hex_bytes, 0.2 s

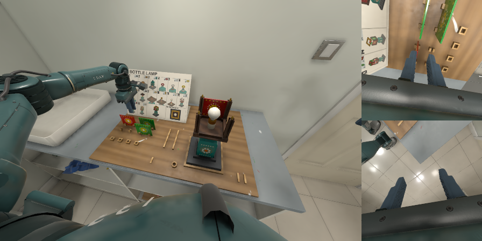R 425 201 184, -1 100 0, 64 0 77, 63. L -266 404 526, 1 100 -1, -22 0 -98, 20. Base. Head 12 43. Camera 565, 0 68 73, 100 0 0

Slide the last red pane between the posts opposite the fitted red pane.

8008008008008008006E56347CF907800800800D07800800800800800
